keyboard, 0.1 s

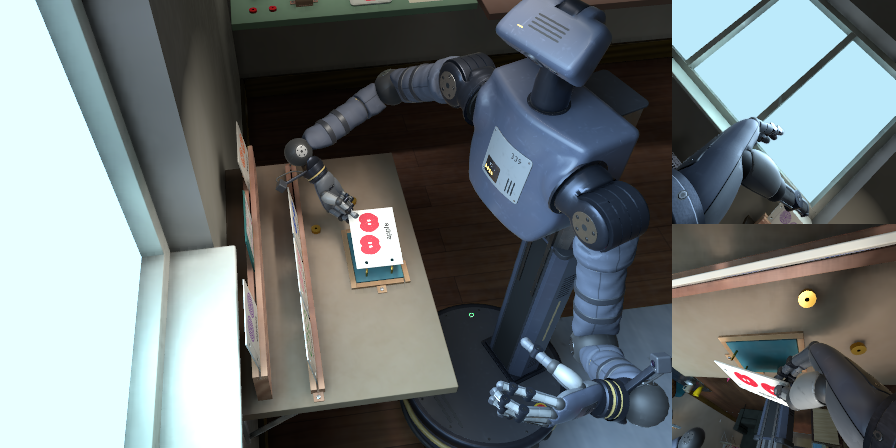R 25 1215 1087, 78 10 -62, 0 99 16, 0, tips 15 40 124, 23 54 125, 6 53 125, -10 43 56, -22 42 51. L 262 869 463, -81 -13 58, 54 26 80, 96, tips 15 12 123, 21 -106 124, 4 -106 125, -13 -107 122, -28 -104 102. Camera 1313, -1 75 66, 100 2 0

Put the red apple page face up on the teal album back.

R> f5 k1
